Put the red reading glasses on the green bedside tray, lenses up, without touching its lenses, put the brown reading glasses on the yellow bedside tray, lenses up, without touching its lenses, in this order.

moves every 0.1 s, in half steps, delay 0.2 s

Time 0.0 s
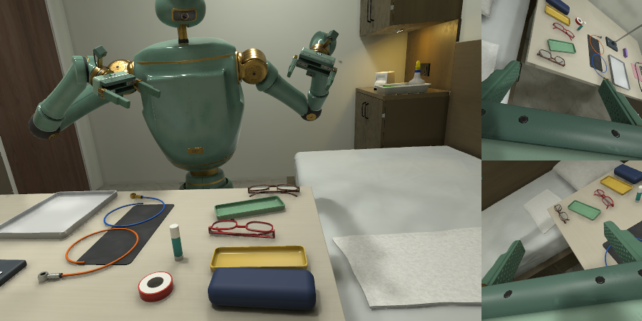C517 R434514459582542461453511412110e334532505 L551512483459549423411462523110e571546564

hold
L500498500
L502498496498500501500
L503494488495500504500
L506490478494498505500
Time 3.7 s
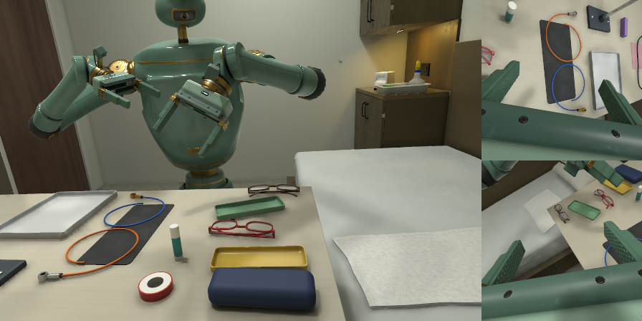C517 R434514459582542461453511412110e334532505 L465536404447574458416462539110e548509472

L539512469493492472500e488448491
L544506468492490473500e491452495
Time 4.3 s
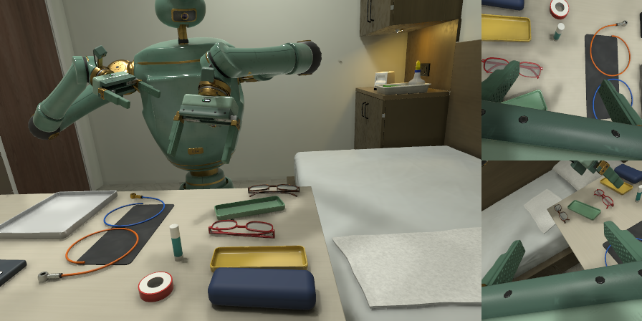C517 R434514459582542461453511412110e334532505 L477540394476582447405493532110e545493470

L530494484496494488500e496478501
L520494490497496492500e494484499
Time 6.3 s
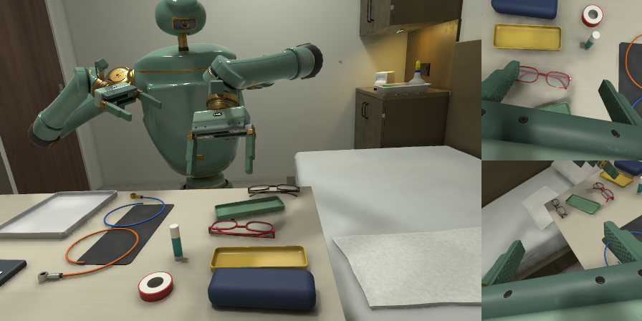C517 R434525458582543462453512413110e333541503 L486550388489581443404506526110e546502467

R500554487506500498500e499546488 L500534500e513550487
R500552490507500499500e500548484 L500530503e513554487
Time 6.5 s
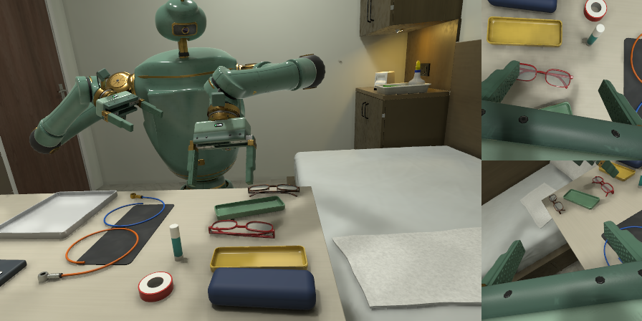C517 R434532457582543462453513413110e332546502 L486555389489581443404506526110e547508465

R499534493e502540480 L500516503497500500500e511546489
L500500503e506524495
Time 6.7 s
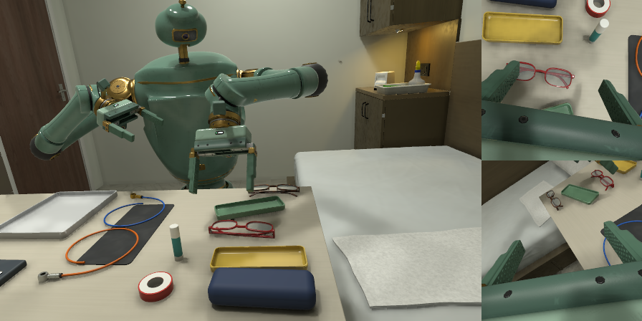C517 R434538455582544464453516413110e332552501 L485559389489581443404506526110e549514464

hold
hold
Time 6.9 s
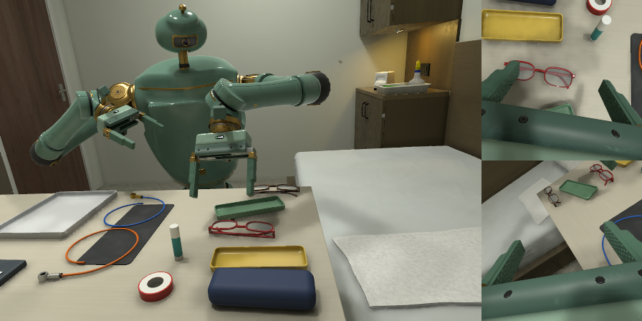C517 R433539454582544464453516413110e333554499 L486559389490581442404506526110e550517463

hold
hold
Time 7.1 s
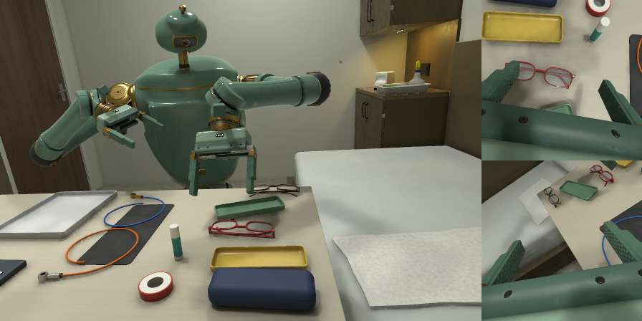C517 R434539455582544464453516413110e333554499 L485558389489581442404506526110e549517463

L500514497500500500460
R500500503 L499528493500498500460
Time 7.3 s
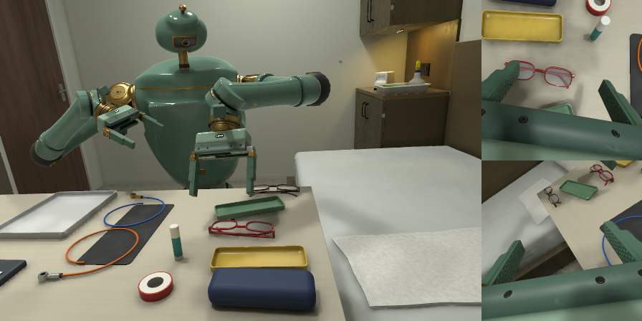C517 R434539455582544464453516413110e333554500 L485559389490581442404506526110e549517463

L499538493501498502460
L499542496501498502488
